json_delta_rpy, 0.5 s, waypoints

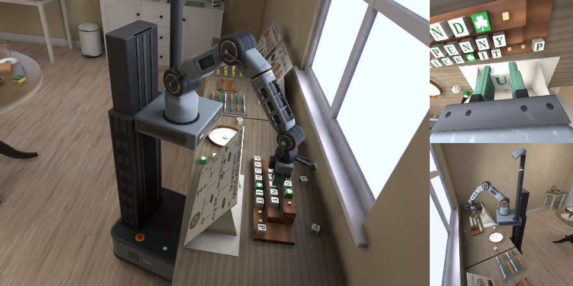R 531 -153 191, -1 1 -100, 32 -95 -1, 27. Base. Camera 568 -1042 959, -25 76 -60, 92 38 10

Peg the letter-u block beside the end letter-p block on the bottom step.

{"arm": {"position": {"x": -3.9, "y": -68.1, "z": -102.9}, "rotation": {"roll": -0.2, "pitch": -0.3, "yaw": -0.2}, "grip": 0.21}}
